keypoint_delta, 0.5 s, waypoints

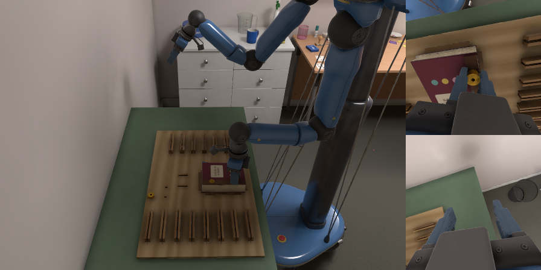R -148 658 1436, -54 84 6, 12 0 99, 70. L 125 892 862, 0 100 0, -33 0 -94, 23. Base. Camera 973, 0 62 79, 100 0 0

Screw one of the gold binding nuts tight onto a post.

R500500500 L500500500494501540505501461 B500500500
